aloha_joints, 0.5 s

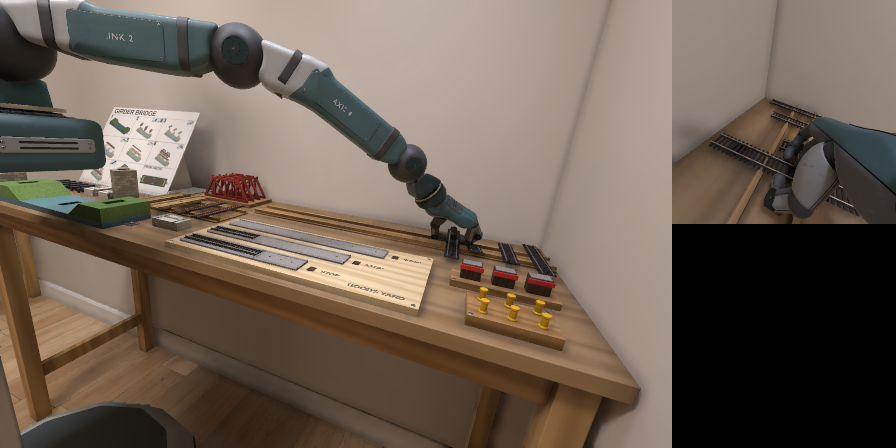R joints 51 81 41 14 41, 600 -612 9, 46 7 -89, 13 -99 -1, 14, tips 17 26 106, 18 66 108, 6 44 68. Torso joints 642. Base. Camera -130 -705 226, 84 47 -27, 51 -86 8
[0.889, 1.413, 0.712, 0.239, 0.719, 0.14, 0.017, 0.026, 0.106, 0.018, 0.066, 0.108, 0.006, 0.044, 0.068, 0.642, 0.000, 0.000, 0.000]

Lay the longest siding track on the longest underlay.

[0.886, 1.227, 0.906, 0.237, 0.586, 0.11, 0.017, 0.028, 0.105, 0.018, 0.062, 0.107, 0.006, 0.044, 0.065, 0.642, 0.000, 0.000, 0.000]
